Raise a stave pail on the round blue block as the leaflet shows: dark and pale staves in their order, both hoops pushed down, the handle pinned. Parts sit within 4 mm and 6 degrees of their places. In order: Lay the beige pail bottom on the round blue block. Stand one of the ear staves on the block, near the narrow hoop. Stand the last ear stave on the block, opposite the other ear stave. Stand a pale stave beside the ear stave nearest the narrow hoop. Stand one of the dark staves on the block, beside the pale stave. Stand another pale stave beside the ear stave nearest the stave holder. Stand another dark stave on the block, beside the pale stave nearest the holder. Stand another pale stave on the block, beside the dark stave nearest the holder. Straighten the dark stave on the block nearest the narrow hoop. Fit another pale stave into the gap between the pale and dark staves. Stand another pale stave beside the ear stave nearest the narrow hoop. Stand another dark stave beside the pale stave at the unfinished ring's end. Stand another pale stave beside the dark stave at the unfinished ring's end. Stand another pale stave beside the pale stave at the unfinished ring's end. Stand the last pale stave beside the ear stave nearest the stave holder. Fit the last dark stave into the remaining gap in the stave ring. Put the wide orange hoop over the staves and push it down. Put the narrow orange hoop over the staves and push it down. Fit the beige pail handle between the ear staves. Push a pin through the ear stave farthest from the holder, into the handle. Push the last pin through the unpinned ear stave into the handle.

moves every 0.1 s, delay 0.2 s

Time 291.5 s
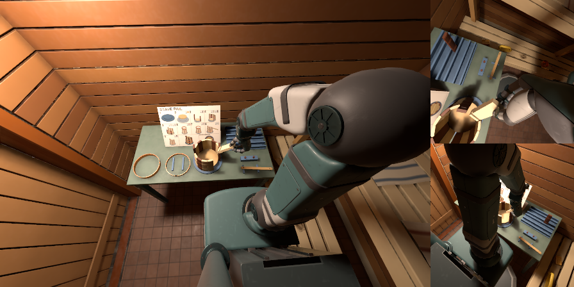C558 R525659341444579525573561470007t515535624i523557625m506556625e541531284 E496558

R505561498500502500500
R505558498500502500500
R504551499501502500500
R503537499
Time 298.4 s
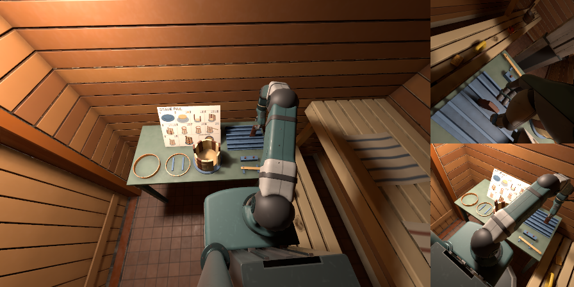C558 R574692411489592536506537407030t515524624i524569625m506569625e560586344 E496558

R499510500500502499500
R499517500
R500520500500501500500
R500517500
R500513500
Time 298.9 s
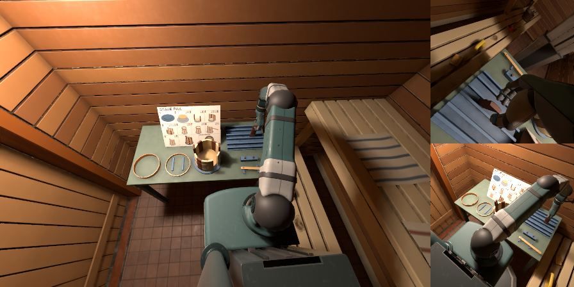C558 R574696411490593537505537407030t515524624i524569625m506569625e560589345 E496558

hold
R500502500
Rt501504500i500496500m500496500
hold
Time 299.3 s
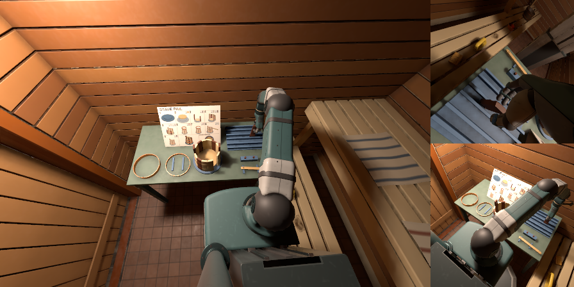C558 R574702411491593536504537407030t515524624i524569625m506569625e560593346 E496558

Rt500504500i500496500m500496500
Rt500504500i500496500m500496500
Ri500496500m500496500
Rt500503500i500496500m500496500
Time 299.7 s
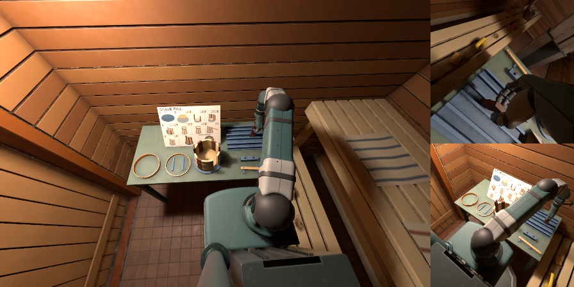C558 R574702411491593537504537407023t515528624i524565625m506565625e560593346 E496558

Rt500503500i500496500m500496500
Rt500504500i500496500m500496500
Ri500495500m500496500
Rt500499500i500497500m500496500
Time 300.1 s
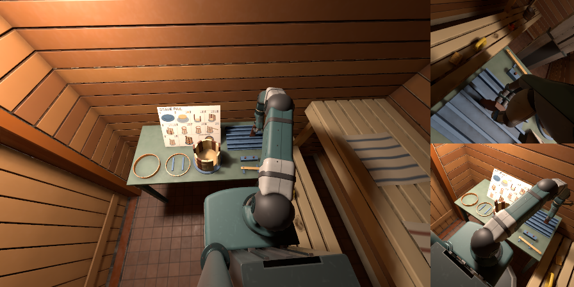C558 R574702411491593537504537407015t515531624i524561625m506561625e560593346 E496558

Rt500503499i499499499m500499499
Rt501509497i499498498m500498498
Rt501515496i499496498m500497498
Rt501513496m500496498
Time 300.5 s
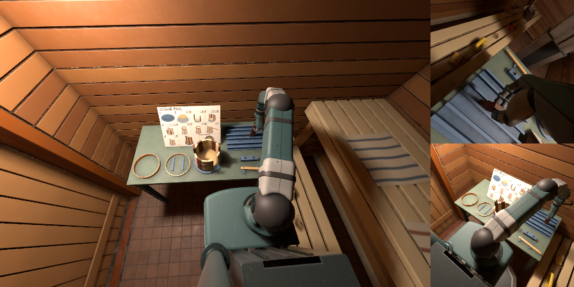C558 R574702411491593537504537407012t515531624i524558625m506557625e560593346 E496558

Rt501511497i499494499m500495498
R500500500i499494498
hold
hold
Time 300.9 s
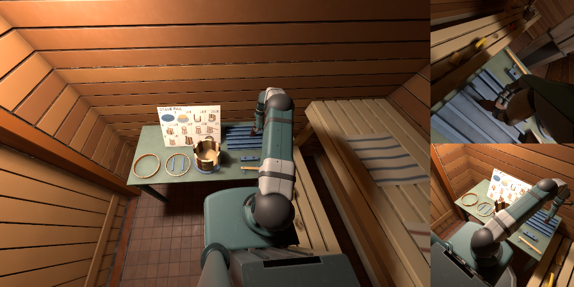C558 R574702411491593536504537407009t516534624i524558625m506558625e560593346 E496558

R500492500
R500483499
R500474495
R501467491
R501458489500501500500
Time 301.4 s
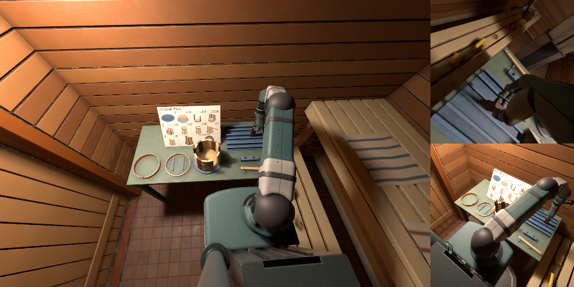C558 R574699411491593537504537407009t515534624i524558625m507558625e560590345 E496558

R500451488m499494498
R498446490
R494446491500499500500
R482459481500497500500
